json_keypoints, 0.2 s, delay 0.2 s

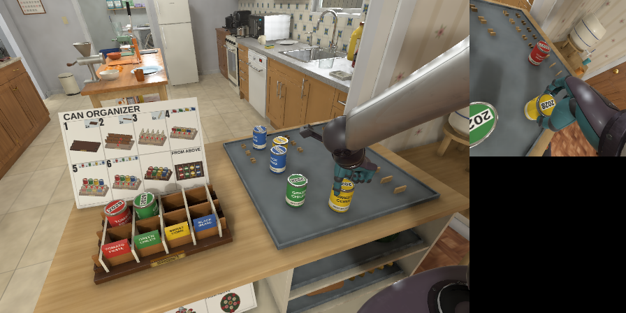R 403 -25 89, 0 0 -100, 38 -93 0, 48, tips 15 15 124, 24 77 125, 6 77 125, -9 40 63, -21 39 57. Base. Camera 32 382 528, 79 -22 -57, -30 -95 -5
{"arm": {"points": [402.8, -25.0, 209.1, 390.3, 6.4, 89.1, 415.8, -56.4, 89.1], "thumb": [15.2, 14.6, 124.3], "index": [24.0, 77.4, 125.3], "middle": [6.4, 77.5, 125.2], "ring": [-9.4, 39.8, 63.1], "little": [-20.9, 39.2, 56.6]}, "base": [0.0, 0.0, 0.000]}

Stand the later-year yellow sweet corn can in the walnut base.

{"arm": {"points": [402.6, -24.5, 245.9, 393.0, 0.1, 125.9, 412.9, -49.0, 125.9], "thumb": [16.1, 28.7, 122.4], "index": [23.1, 70.1, 124.4], "middle": [6.3, 69.7, 123.2], "ring": [-9.4, 40.1, 58.6], "little": [-20.8, 39.7, 53.8]}, "base": [-0.1, 0.1, 0.000]}
